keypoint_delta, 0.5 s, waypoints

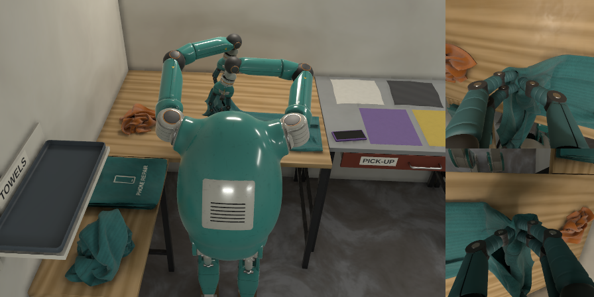R -27 1089 1603, -31 95 0, -95 -31 5, 0, tips 0 -16 145, 12 2 146, -12 0 146. L -5 1088 1815, -25 97 2, 97 25 -4, 0, tips 0 6 144, 12 -12 145, -12 -8 147. Base. Camera 2074, 0 63 78, 100 0 0

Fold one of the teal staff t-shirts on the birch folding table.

R499500500497499500505502500t500525488i500483491m500482490 L500500500t500477487i500517493m500520490 B500489500
